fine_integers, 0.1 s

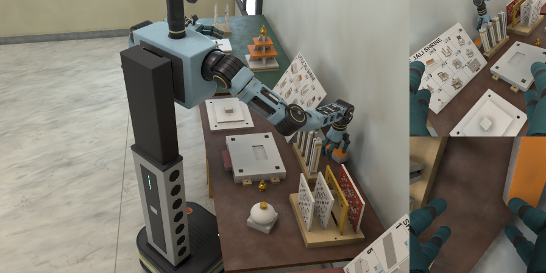R 460 -498 59, 0 0 -100, 98 -21 0, 67, tips 19 -41 131, 19 41 131, -19 41 131, -19 -41 131. L 387 154 388, 18 -90 -40, -96 -7 -27, 112, tips 19 66 131, 19 -66 131, -19 -66 131, -19 66 131. Base. Camera -849 -1068 1198, 54 57 -62, 71 -71 -3
46005,-49765,5880,24365,19744,14,6652,1863,-4139,13127,1857,4133,13122,-1857,4133,13122,-1857,-4122,13080,38664,15379,38783,15037,-16601,12636,11170,1857,6612,13103,1857,-6616,13100,-1857,-6616,13100,-1857,6616,13100,0,0,0

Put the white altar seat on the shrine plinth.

48743,-48049,5691,24339,19027,622,6160,1863,-4039,13127,1857,4033,13122,-1857,4033,13122,-1857,-4022,13080,38705,15394,38740,15042,-16591,12623,11170,1857,6612,13103,1857,-6616,13100,-1857,-6616,13100,-1857,6616,13100,10,-1,4
